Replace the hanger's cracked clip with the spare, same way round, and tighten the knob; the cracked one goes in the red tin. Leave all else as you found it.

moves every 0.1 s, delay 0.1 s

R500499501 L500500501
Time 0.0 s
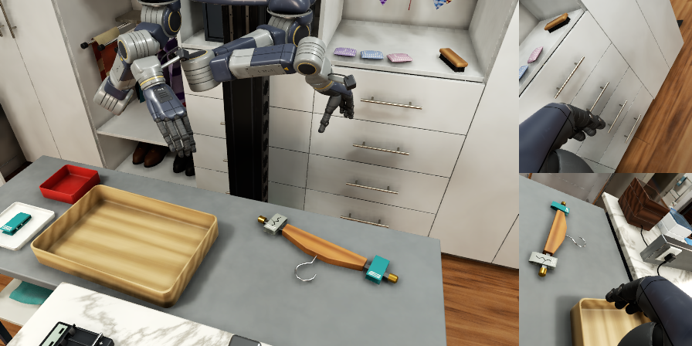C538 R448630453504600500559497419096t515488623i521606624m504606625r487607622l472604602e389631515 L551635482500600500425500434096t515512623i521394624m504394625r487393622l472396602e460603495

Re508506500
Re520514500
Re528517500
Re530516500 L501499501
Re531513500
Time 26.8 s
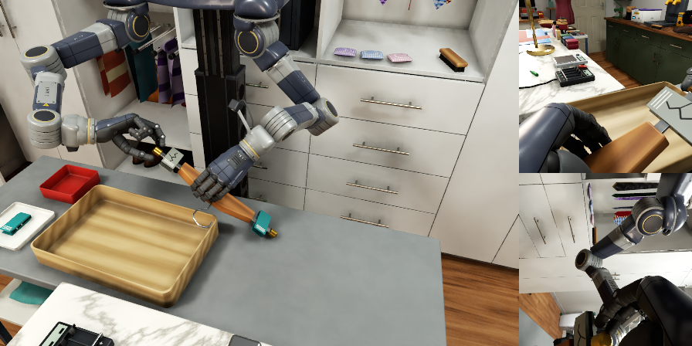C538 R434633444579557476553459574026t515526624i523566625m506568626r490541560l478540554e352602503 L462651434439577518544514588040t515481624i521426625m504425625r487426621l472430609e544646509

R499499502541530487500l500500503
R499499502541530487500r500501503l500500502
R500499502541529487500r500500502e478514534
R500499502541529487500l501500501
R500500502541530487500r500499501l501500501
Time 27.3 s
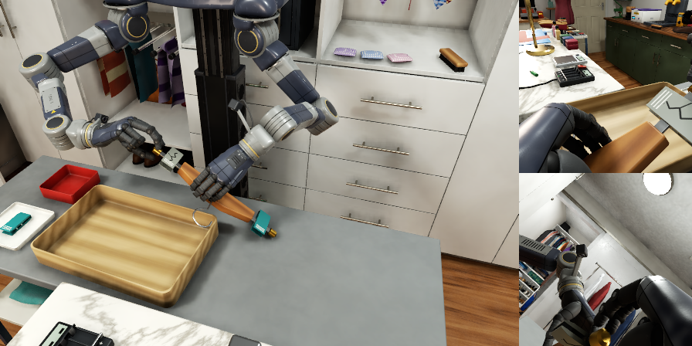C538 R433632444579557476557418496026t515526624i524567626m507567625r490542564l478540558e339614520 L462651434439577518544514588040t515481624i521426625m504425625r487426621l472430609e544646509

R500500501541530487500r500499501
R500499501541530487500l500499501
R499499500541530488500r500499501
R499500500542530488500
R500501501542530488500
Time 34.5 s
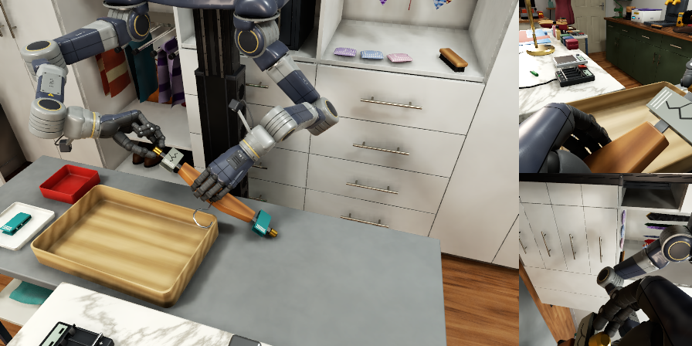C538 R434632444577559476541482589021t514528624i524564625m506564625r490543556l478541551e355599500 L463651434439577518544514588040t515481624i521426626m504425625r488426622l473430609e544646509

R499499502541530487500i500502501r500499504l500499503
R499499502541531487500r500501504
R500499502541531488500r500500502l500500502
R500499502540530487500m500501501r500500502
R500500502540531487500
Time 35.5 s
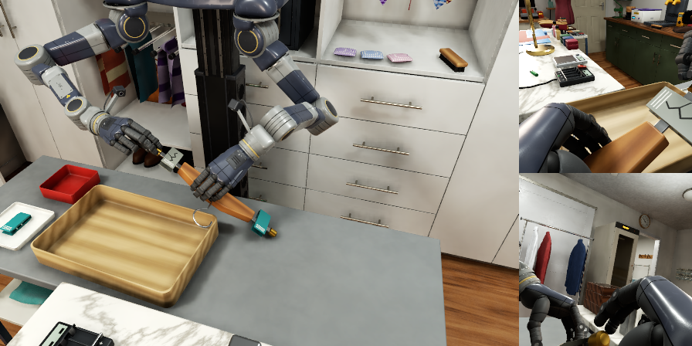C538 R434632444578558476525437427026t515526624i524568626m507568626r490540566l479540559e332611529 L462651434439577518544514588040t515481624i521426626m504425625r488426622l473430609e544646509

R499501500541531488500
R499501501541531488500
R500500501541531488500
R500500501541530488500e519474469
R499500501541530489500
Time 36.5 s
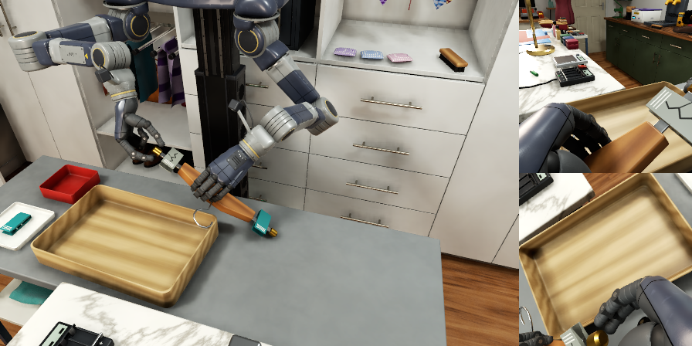C538 R434632444578558475437574475026t515526624i524568626m507568626r490540566l479540559e347593506 L463651434439577518544514588040t515481624i521426626m504425625r488427622l472430609e544646509

R500499502540529488500e522504484
R500500502532524490500
R499500502523517493500
R499500502512508496500
R500499501503502498500
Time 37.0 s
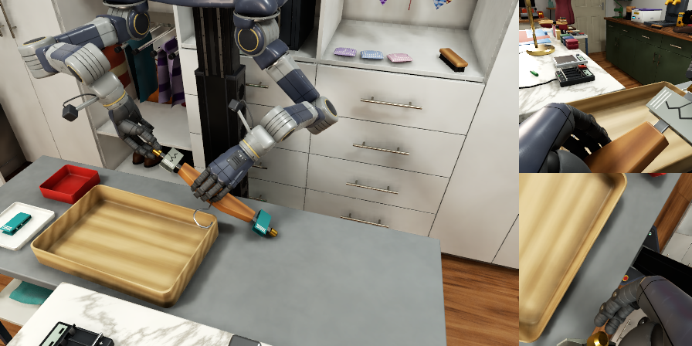C538 R434632445577559476460575553026t515526624i524568626m507568626r490540566l479540559e356595499 L463651434439577518544514588040t515481624i521426626m504425625r488427622l472430609e543645510

hold
hold
R498501501t500503501i500495500m500495500
R498502500500499499500t500504501i500494500m500494500
Rt500504500i500494499m500494499
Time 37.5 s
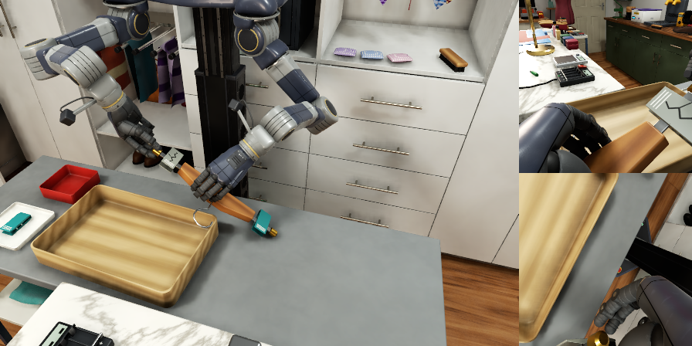C538 R434632444578558476463574556025t515527624i524567626m507567626r490540566l479540559e356596499 L463651434439577518544514588040t515481624i521426626m504425625r488427622l472430609e543645509

Rt500506500i500495500m500495500
Rt500503499i500499500m500498499
R499499502498499500500t501508498i499497499m500497499r500500499l500500499
R499499501491493502500t501513496i499495498m499494497r500500497l500500497
R499500501482487505500t501514495i499494498m499493497
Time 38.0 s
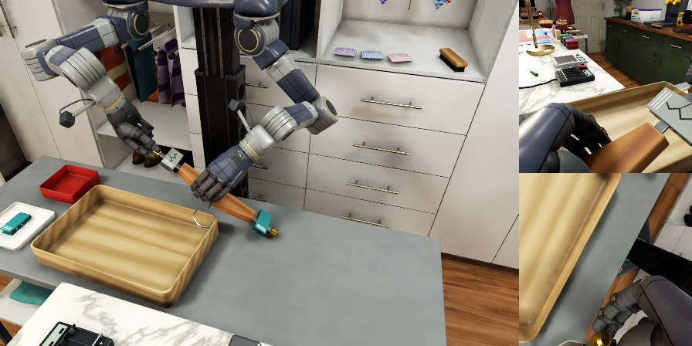C538 R434632444579557477462574555013t515532624i523560625m507561625r490540566l479540559e356596499 L462651434439577518545514588040t515481624i521426626m504425625r488427622l472430609e543645509

R499499502470479509500t501511496r500500497 Li500521494r500505499l501501500
R499499502461473511500t500510497r500500497l501501498e480494514
R499499502458470512500l501501498
R499499502458470512500t500513496i499494498m500493497r500500497l501501498
R499499501458470512500t500515495i499494498r500500497l500500498e478505521
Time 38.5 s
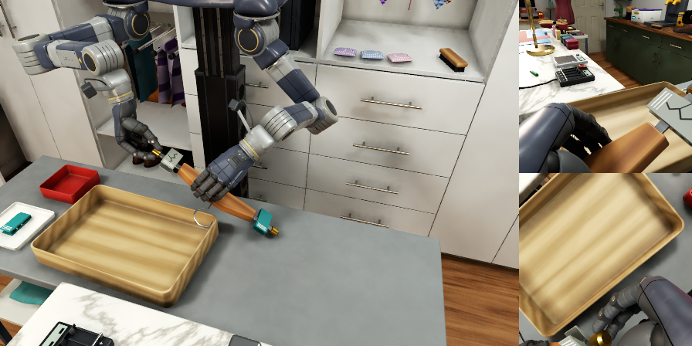C538 R434633444579557477439578486011t516533624i523559625m506559625r490540561l479540555e348594505 L463651434439577518544514588040t515481624i521426626m504425625r487427621l472430609e543645509

R499499501458470512500t500516495i499493498m500493497l500500498
R499499501458470512500r500501498l500500498e478515527
R499499501458470512500t499515495m500492497
R499499502458470512500e482523531
R499499501458470511500r499501499l500501499
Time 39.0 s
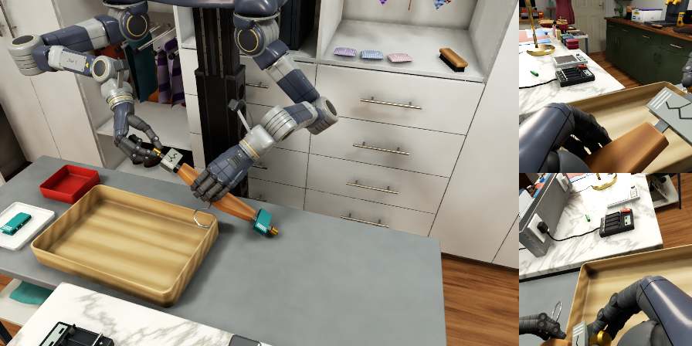C538 R434632444579557477460520411010t516534624i523558625m506560625r491541558l479541552e336601518 L462651434439577518544514588040t516481624i521426626m504425625r487427621l472430609e543645509

R499500500458470511500
R499500500457470512500
R498501501457470512500r500501499
R499501501458470511500e506512496
R499500501459470512500
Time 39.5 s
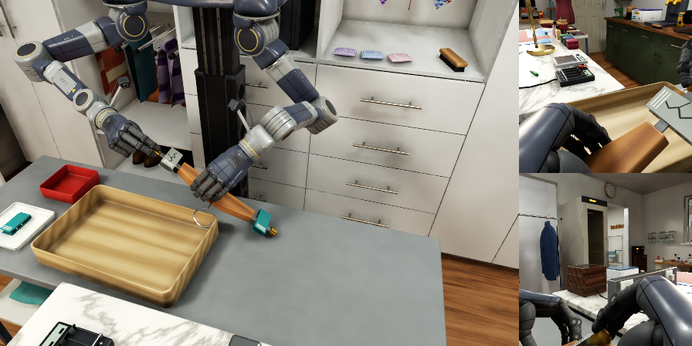C538 R434632444579557477519442421010t515534624i523558625m506560625r490542557l478542551e332610529 L462651434439577518544514589040t516481624i521426626m504425625r487427622l472430609e543645509

R500500501459469512500
R500499501458469512500
R500499501458469512500
R500499501458469512500
R500499502458469512500
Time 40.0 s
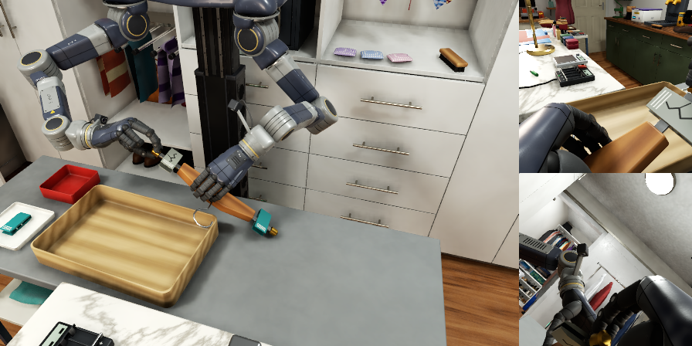C538 R433633444579557477560420507010t515534624i523558625m506560625r490542556l478542551e341611517 L462651434439577518544514588040t516481624i521426626m504425625r487427622l472430609e543645509

R501498502458470512500
R501497501458470512500
R500498501458469513500
R500498502460470512500
R500498502467476510500
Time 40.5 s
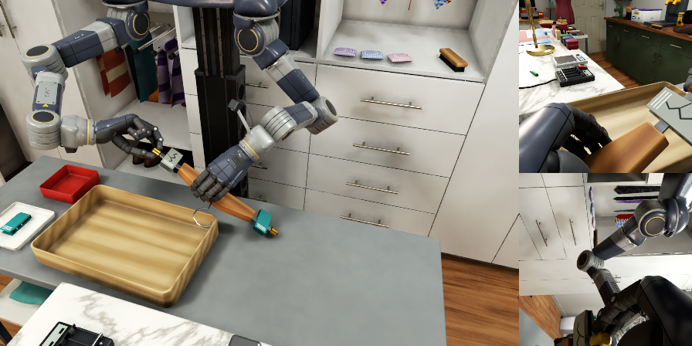C538 R433633444579557477543475587010t515534624i523558625m506560625r490542556l478542551e355600500 L462651434439577518544514588040t515481624i521426626m504425625r487427622l472430609e543645510

R500499502476483507500t499512496i499495498m500493497r500501499e507480495
R499499502488491504500t498509497i499496498m500494497
hold
Rt499510497m500495498 Lt500461486r501505499l499502500
Ri500497499
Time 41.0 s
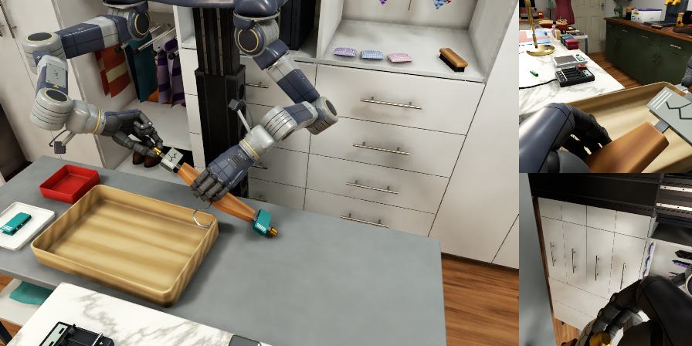C538 R434632444579558477518513597011t514533624i523558624m506560625r490543556l478542551e359591497 L462651434439577518544514588040t516481624i521426625m504425625r487427622l472430609e543645509

Rt499508498m500496499
R500499502501501499500t500503500i500499500m500498500 Lm501513496l501500500
R499499502502502499500t500499500i499501500m500501500
R499499501504503499500t500498500i499502500m500502500
R499499502506505498500t500497499i500503499m500503499
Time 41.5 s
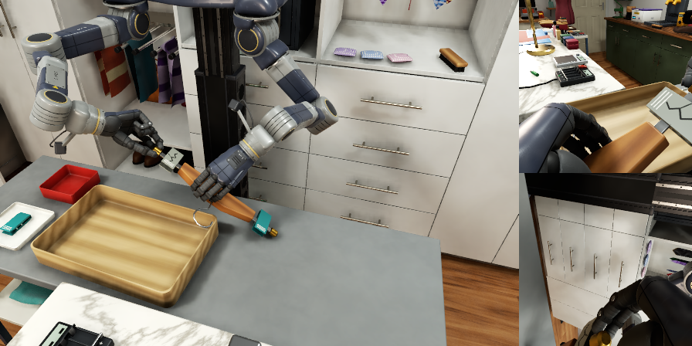C538 R434632444579557477520511597013t514532624i524559625m507561626r490543556l478542551e359592497 L463651434439577518544514588040t515481624i521427625m504425625r488427622l472430609e543645509

R499500502512510496500t500496500i500504500m500504500 Ll500502500
R499500502520515494500i500506501m500505500r500498504l500500503
R500499501530522491500t501497500i500505501r500499503l500499503
R499499501538527489500r500498507l501498506
R499499502541529488500t501499500r500499504l500499503
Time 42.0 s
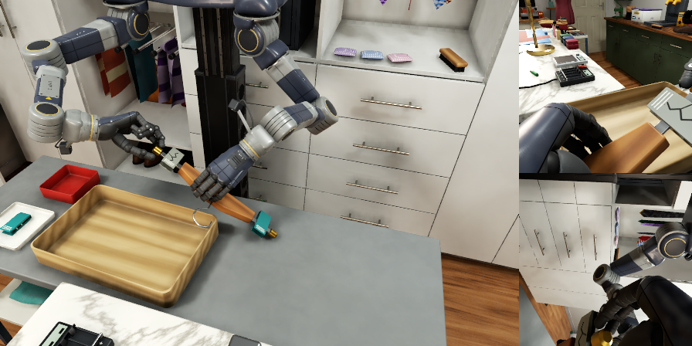C538 R434632444579557477538485591023t514528624i523565625m507566625r490542558l478542553e355599500 L463651434439577518544514588040t515481624i521427625m504425625r488426622l472430609e543645509

R499499502541530487500l500500503e474524528
R499499503541531487500r500500502l500500502
R499500503541530488500
R500499502541530488500r500500502
R500499501541530488500r500500502l500500501
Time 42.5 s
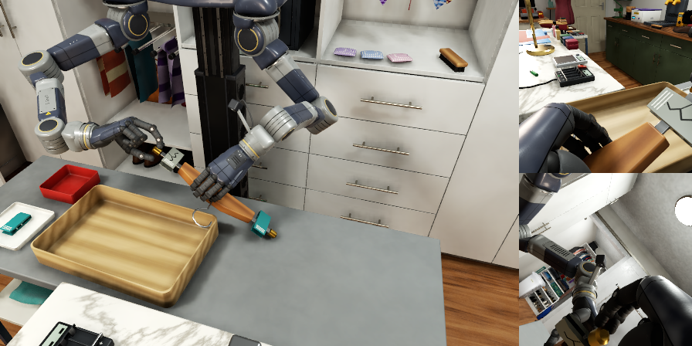C538 R433632444579557477560421512026t515526624i523567625m507568625r490540564l478540558e341611516 L462651434439577518544514588040t515481624i521427625m504425625r488426622l472430609e543645510

R500500501541530488500
R500500502542530488500l500499501 Lt502461486
R500499502542530488500r500500501
R500499501541531488500
R499500500541531489500l501500500
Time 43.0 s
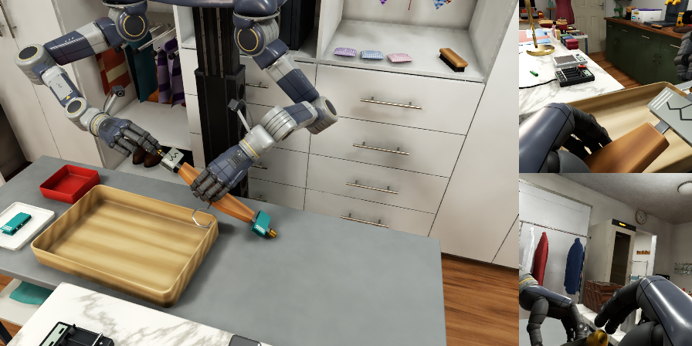C538 R434632444580556478522439424026t515526624i523567625m507568625r490540566l478539559e332610529 L462651434439577518544514588040t515481624i521427625m504425625r488426622l472430609e543645509

R499501500541530489500
R500501501541530489500
R499500501542530489500e513476472
R499500501542530489500
R499500501542530489500e521479470
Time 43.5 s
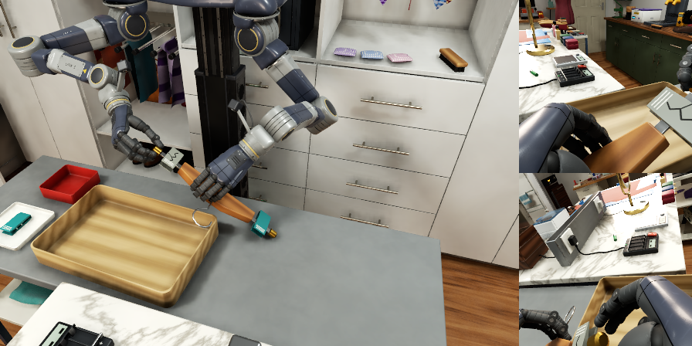C538 R433632444580556477463514408026t515526624i523567625m507568625r490540566l479539559e335601520 L462651434439577518544514588040t515481624i521427625m504425625r488426622l472430609e543645509

R500500501542530489500
R500500500542530489500e522487475
R500500501542530488500
R499499501541530488500e523497480
R499500501541529488500
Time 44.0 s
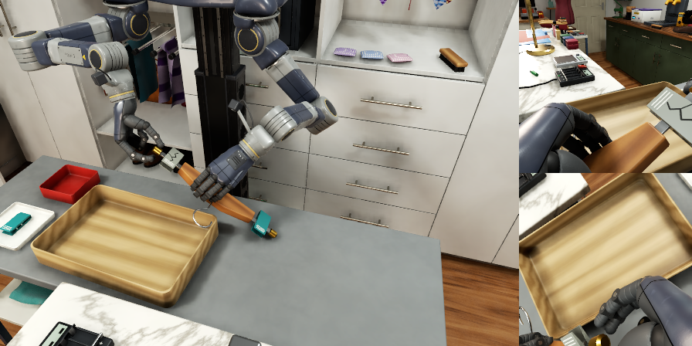C538 R433632444579557476439576479026t515526624i523567625m507568625r490540566l479539559e347593506 L462651434439577518544514588040t515481624i521427625m504425625r488426622l472430609e543645509

R499499501540528488500
R500499502533523490500e516504489
R500500502523517493500 Lt503461486l501501500
R499500501512509497500
hold
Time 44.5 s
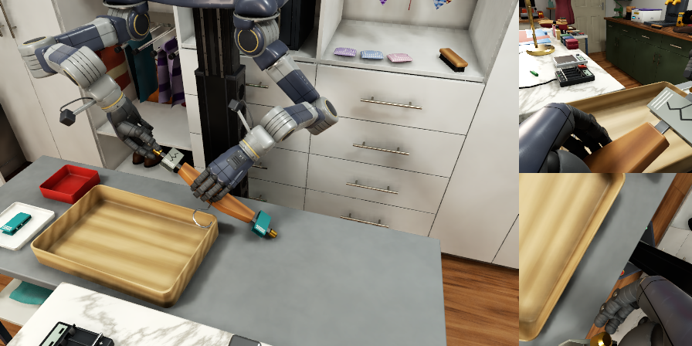C538 R434632444579557477463574557026t515526624i523567625m507568625r490540566l479539559e356595499 L462651434439577518544514588040t515481624i521427625m504425625r488426622l472430609e543646509

R499499502
hold
Rt500504500i500497500m500496500
R500499502i500496500m500495500
R501498504499501501500t500504500i500496500m500495500
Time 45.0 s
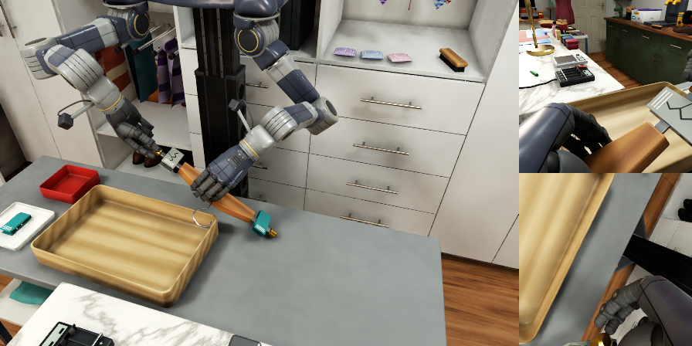C538 R434632444579557477465572560022t515528624i523565625m507566625r490540566l479539559e357595499 L462651434439577518544514588040t515481624i521427625m504425625r488426622l472430609e543646509

Rt500504500i500496500m500495500
Ri500496500m500495500
Rt500504500i500496500
R499500501499499500500t500503499i500499499m499499499
R499500501492494502500t501510497i500497499m499496498r500500498l500500498
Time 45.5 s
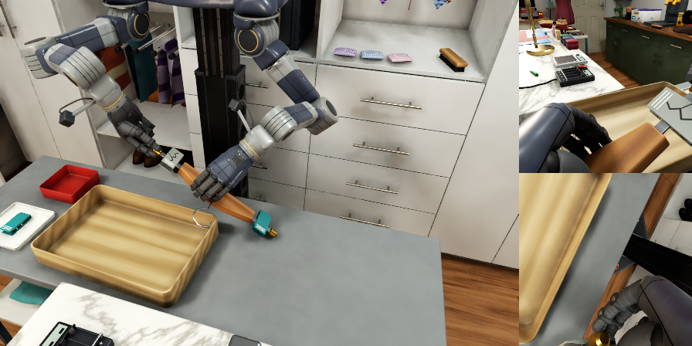C538 R434632445578558476465572559014t515531625i523560626m507560626r490540566l479539559e356595499 L463651434439577518544514588040t515481624i521427625m504425625r488426622l473430609e543646509

R499500502482488505500t501516495i499494498m499493497r500500497
R499499502472480509500t501516495i499493498m500493497l501500497
R499499502465474511500i499492498m500492497r500500497e485492511
R500499502461471512500t500515495i499491497r500500497l501500497
R499499501461471512500
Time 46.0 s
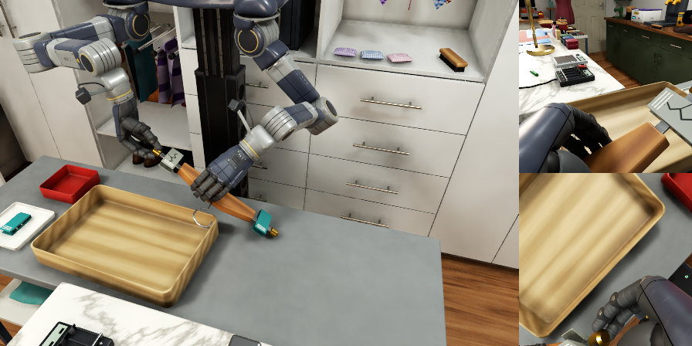C538 R434632445578558476442581505011t516534624i524560625m506559625r490540562l479539556e351592502 L463651434439577518544514588040t515481624i521427625m504425625r488426622l473430609e544646509

R499499501461472512500i498492497r500500497l500500498e479501518 Le500498498
R499499501461472512500t500516495l500500498
R499499502461471512500r499500497l500500498e479510523
R499499502461471512500e480515525
R500499501460472511500e481520527
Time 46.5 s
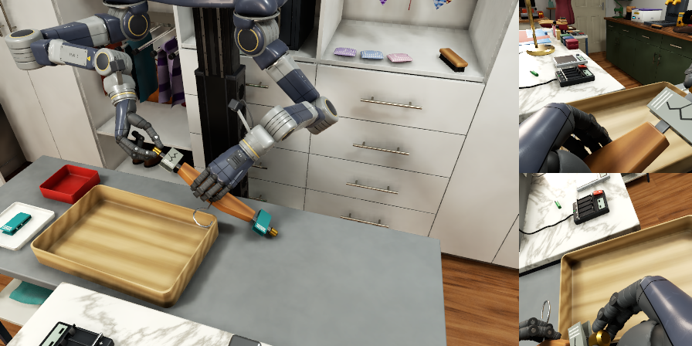C538 R434632445578558476448538423011t516533624i523559625m506559625r490540558l479539553e340594513 L462651434439577518544514588040t515481624i521427625m504425625r488426622l473430609e544645509

R500499501460472511500r500501499l500501499
R499499501461471512500
R499499501461471512500
R500500501460471511500r500501499l500501499
R500500501460471511500
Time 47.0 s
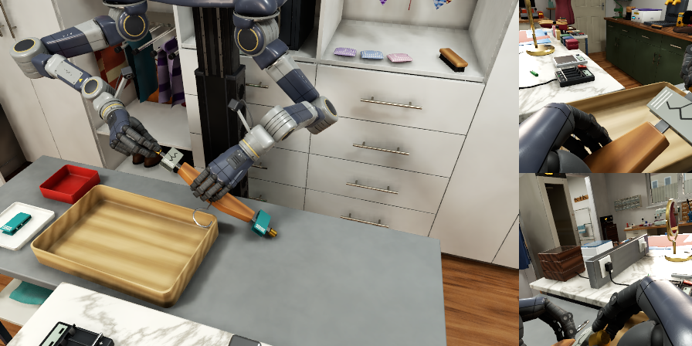C538 R434632445578558476500462407011t516533624i523559625m506559625r490541557l479540552e332606527 L462651434439577518544514588040t515481624i521427625m504425625r488426622l473430609e543645509

R500499501461471512500
R500499501461471512500i499493498r500502499l500501500
R501499502461471511500e514514484
R501499502461471511500
R500499502461471512500
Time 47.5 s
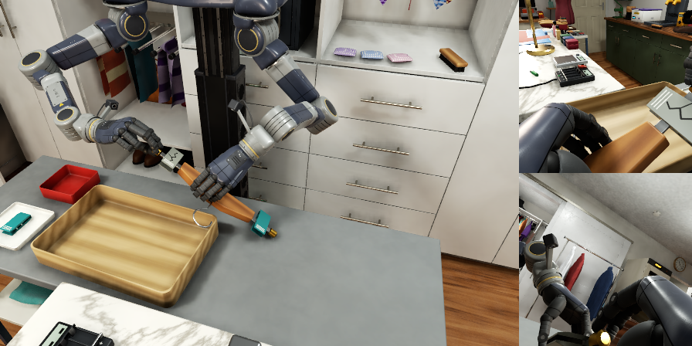C538 R434632444578558475551419471011t516534624i524560625m506559625r490543556l478542551e336615526 L462651434439577518544514588040t515481624i521427625m504425625r488426622l473430609e543645509

R501499502461471512500
R501498502461470512500t500515495
R501498502461470512500
R502498502461471512500
R501498502461471512500
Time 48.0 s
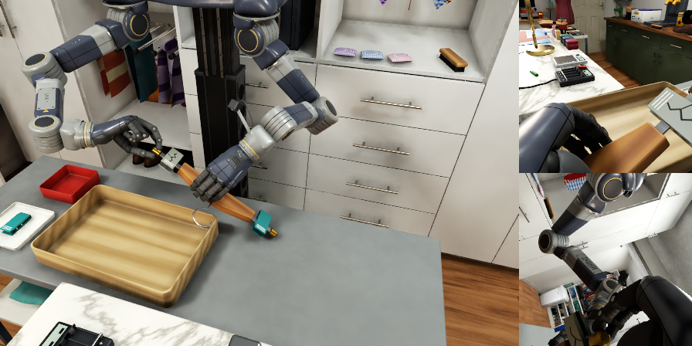C538 R433632444578558476561440552011t516533624i524560625m506559625r490543556l478542551e347610509 L462651434439577518545514588040t515481624i521427625m504425625r488426622l473430609e543645509

R501498502461470513500t499514495m500493497
R501497502462472512500e519469481
R501498502469477509500 Lt504461486m500513496l500502500
R500499502478483507500t500515495
R500499502488491504500
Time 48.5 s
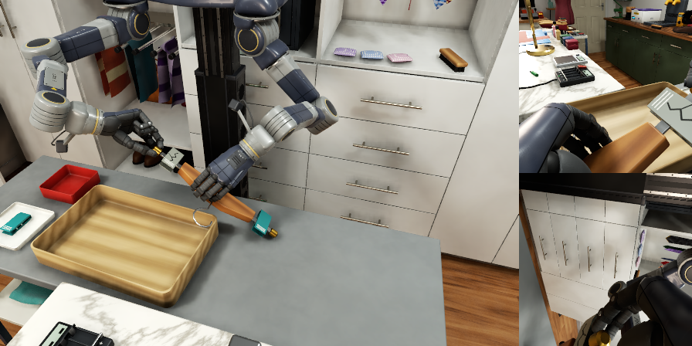C538 R434632445578557476526505597011t515533624i524559625m506559625r490543556l478542551e357595499 L463651434439577518545515588040t515481624i521427625m504425625r488426622l473430609e543645509

hold
hold
hold
R500499501501502500500t500508498i499497499m500496499
R500499501503503499500t501500500i500499500m500499500
R499500502504503498500t500499500i500502500m500501500
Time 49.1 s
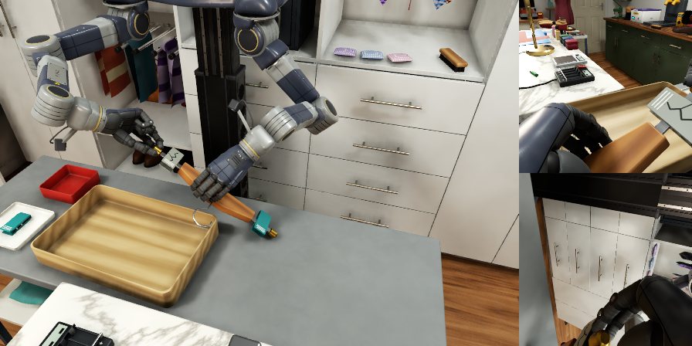C538 R434632444578558476518516597011t515533624i524559625m507559625r490543556l478542551e358593498 L462651434439577518545515588040t515481624i521427625m504426625r488426622l472430609e543645509

R499500502506504498500t500498500i500503500m500503500
R500499502512509496500t500497500i500504500m500504500
R500499502520515494500t500495500i500506500m500507500r500499502l500499501
R499500502530522491500t500495500r500497503l501498505
R499500502537528488500t500497500r500498506l500499503
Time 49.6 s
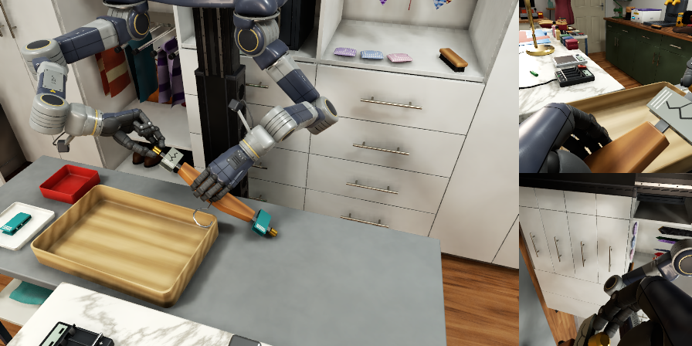C538 R434632445578558476533494594021t515528625i524564625m507564626r490543556l478542551e356598499 L462651434439577518545515588040t516481624i521427625m504426625r488427622l472431609e543645509

R499499502540530487500t500500499r500499504l501499505
R498499502541531487500t500501500i500501500l501499504e476525527
R499499502541531487500r500500502
R500499502541530487500r500500502l500500502
R500499501541530487500r500500502l500500502
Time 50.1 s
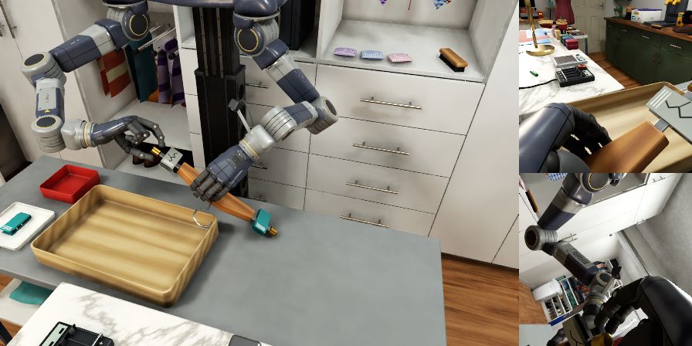C538 R434632445578558476563429533026t515526624i524567625m507567626r490541562l479539558e344612513 L462651434439577518544514588040t516481624i521427625m504426625r488427622l472431609e543645510

R500500501541531487500r500500502
R499500502540531487500r500500502
R499499502540530488500 Lt502461486l501500500
R500499501541530488500r500500501
R500500500541531488500
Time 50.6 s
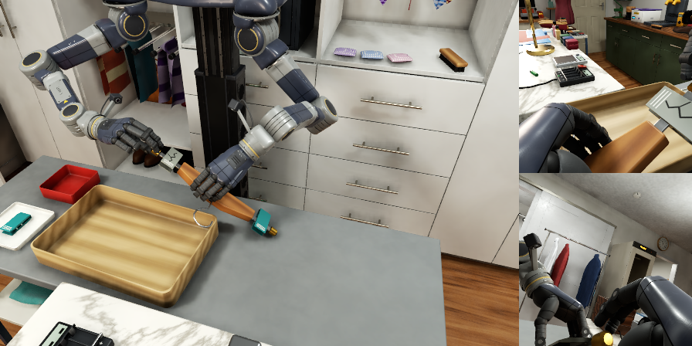C538 R434632445579557476535428440026t515526625i524567625m507567626r490540565l479539560e334615529 L462651434439577518544514588040t516481624i521427625m504426625r488427622l473431609e543645510

R499500500541531488500
R499500500541531488500
R500500501541531488500
R500501501541531488500
R499501501541530488500e518474471
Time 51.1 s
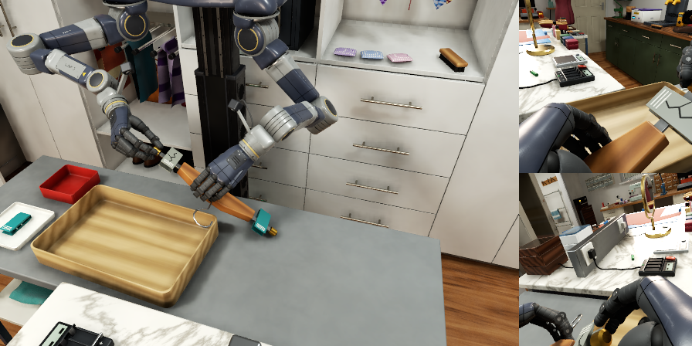C538 R434632445579557476474495404026t515526625i524567625m507567626r490540566l479539560e333600523 L462651434439577518544514588040t516481624i521427625m504426625r488427622l473430609e543645509

R499500501541530488500
R499499501541530488500e522482473
R500499501542530488500
R500499501542530488500e523494477 Lt501461486l499501500
R500500501541530487500
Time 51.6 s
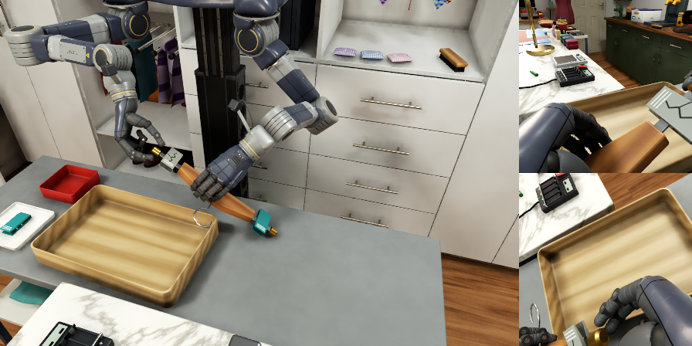C538 R434632445578557475438566458026t515526625i524567625m507567626r490540566l479539560e344590508 L462651434439577518544514588040t516481624i521427625m504426625r488427622l473430609e543645509

R500500501541530487500e520503483
R499500502540529488500
R499499502532523490500
R500499502523516492500
R500500502512509496500
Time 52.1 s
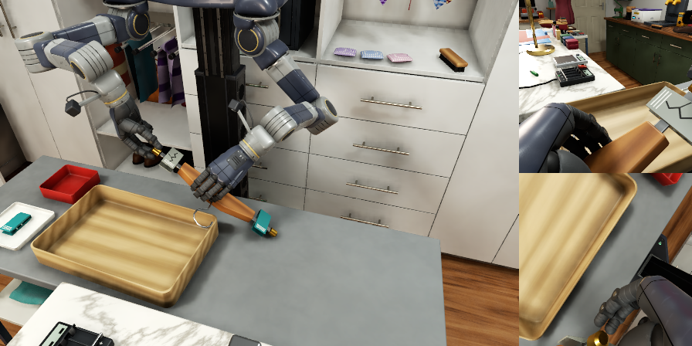C538 R434632445578558476457577546026t515526625i524567625m507567626r490540566l479539560e355592500 L463651434439577518544514588040t516481624i521427625m504426625r488427622l472430609e543645509

hold
R499500502500500500500
hold
R499499501t500505500i500496500m500495500
R499499500500499499500m500494500
R498499499t500505500i500495500m500494500
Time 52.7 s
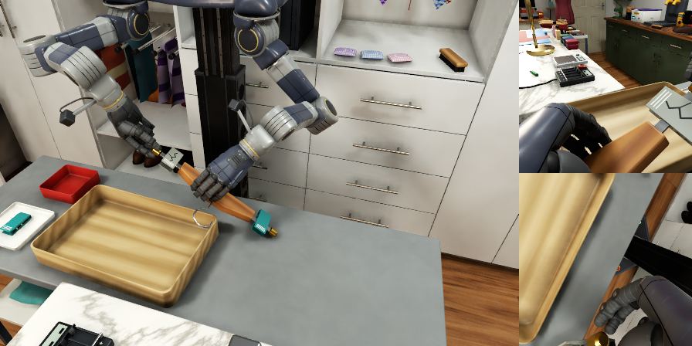C538 R434632445578558476464573558024t515527625i524567625m507567626r490540566l479539560e356593499 L462651434439577518544514588040t516481624i521427625m504426625r488427622l472430609e543645509

Rt500505500i500495500m500495500
Rt500505500i500495500
Rt500504499i500499500m500498499
R500500502499499500500t501509497i499498499m499496498r500500498l500500498
R500500501491493502500t501513495i499496498m499494497r500500497
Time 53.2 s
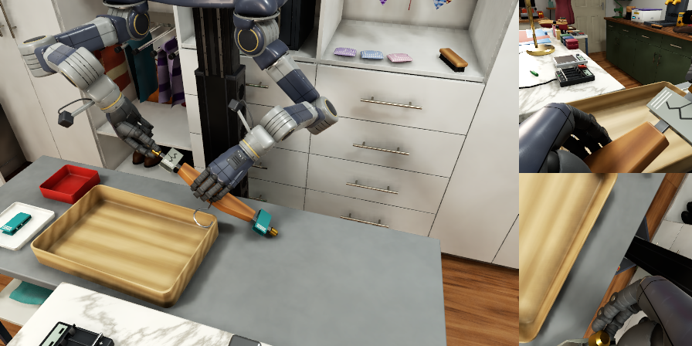C538 R433632444579557477464573558013t515532625i524561626m507560626r490540566l479539560e356594499 L462651434439577518544514588040t516481624i521427625m504426625r488427622l472430609e543645509

R499499501481486505500i499495498l501500497e492491505 Lt501461486l501501500
R499499502470479509500t501512496i499494498m500493497r500500497
R498499502462473511500i499493498r500500497l501501497
R499499502458470512500t500514496i499492498m500492497
R499499501457470512500t500514495i499492497r499500497l500500498e478498518
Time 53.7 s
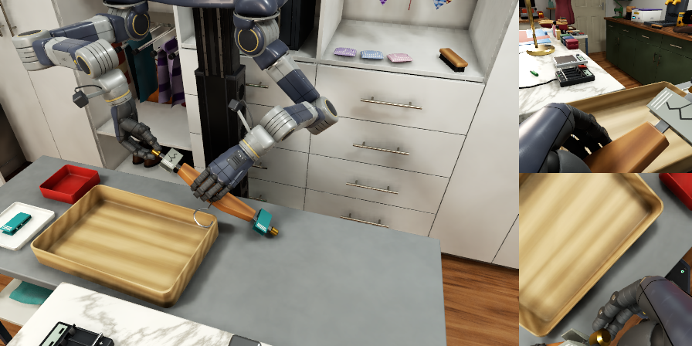C538 R434632444579557477443582508010t516535624i524561625m506559625r491540561l479540556e350591503 L462651434439577518544514588040t516481624i521427625m504426625r488427622l473430609e543645509

R498499501458470512500l500500498
R498499501458470512500t499515495r500501497l500500498
R499499501458470512500e477514526
R499499501458470512500r500501498l500501498
R499499501457470512500e482526529
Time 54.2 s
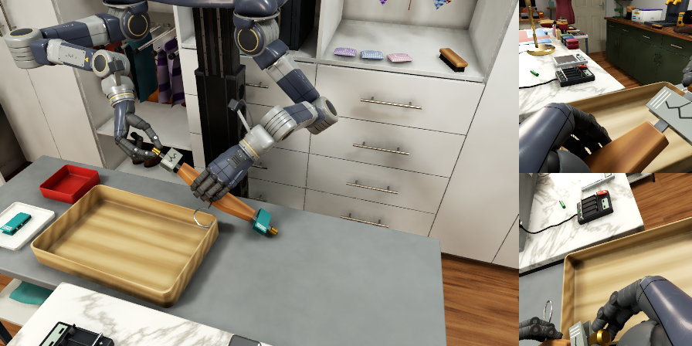C538 R434632444579557477451537421010t516534624i524560625m506558625r490541558l479540553e338594515 L462651434439577518544514589040t516481624i521426625m504426625r488427622l473430609e543645509

R499499501457470511500
R499499500458470511500i498494498r500502499l500501499
R499500500458470512500
R499500501457470512500
R499500501457470511500
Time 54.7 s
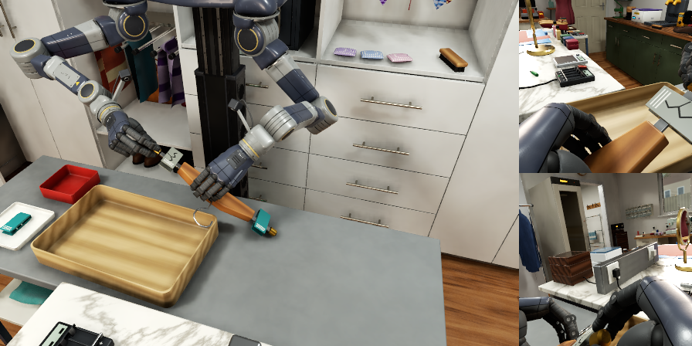C538 R434632444579557477506456410010t516534624i523560625m506558625r490543556l478542551e332607528 L462651434439577518544514589040t516481624i521427625m504426625r488427622l473430609e543645509

R499500501458469511500
R500499502458469512500
R500499502458469512500
R500499501458469512500
R500498502458469512500t498515495i499493498r499500500
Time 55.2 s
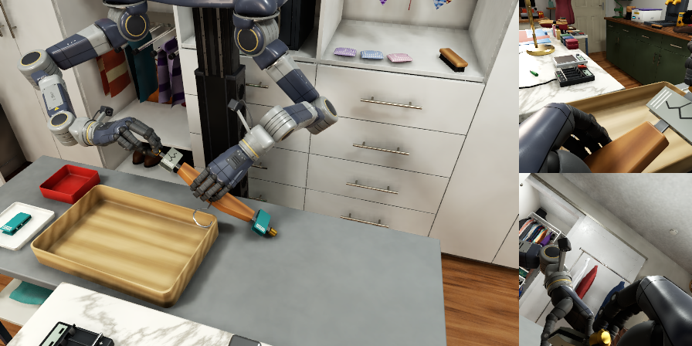C538 R433632444579557477556418487010t516534624i523560625m506559625r490543556l478542551e338613521 L462651434439577518544514588040t516481624i521427625m504426625r488427622l473430609e543645509

R501498502458469512500
R501498502458469512500
R501498502458469512500
R501498502458469512500
R500498502460470512500
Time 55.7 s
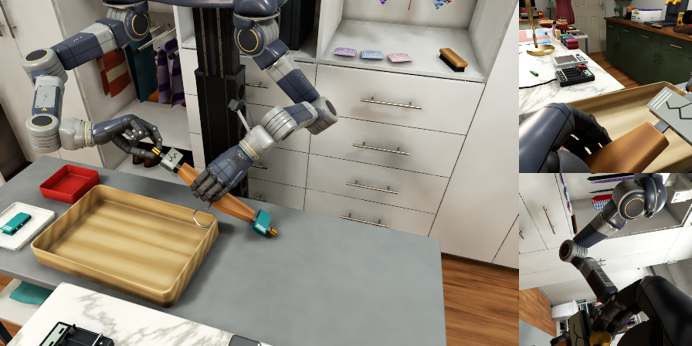C538 R433632444579557477551460576010t515535624i524560625m506559625r490543556l478542551e352604503 L462651434439577518544514588040t515481624i521427625m504426625r488427622l473430609e543645509

R500498502467476510500
R500499502476483507500
R499499502487491504500
hold
R499500502500500500500
